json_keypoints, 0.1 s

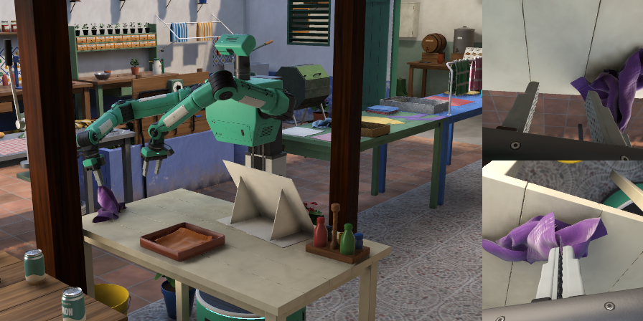R 670 -319 133, -12 23 -97, -90 -43 1, 2. L 538 -129 188, 0 -31 -95, 99 -15 4, 51. Base. Camera 2298 1907 887, -74 -63 -24, -65 76 -1
{"right": {"points": [684.5, -346.1, 249.1, 680.4, -314.1, 133.0, 660.5, -323.7, 133.1]}, "left": {"points": [538.9, -92.0, 301.8, 573.3, -134.0, 189.1, 503.4, -123.6, 186.1]}, "base": [0.0, 0.0, 0.000]}

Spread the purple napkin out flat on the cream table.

{"right": {"points": [682.3, -330.8, 276.9, 680.0, -302.8, 159.8, 661.7, -310.8, 159.9]}, "left": {"points": [526.6, -80.8, 303.8, 566.3, -124.4, 193.4, 495.7, -121.5, 189.6]}}
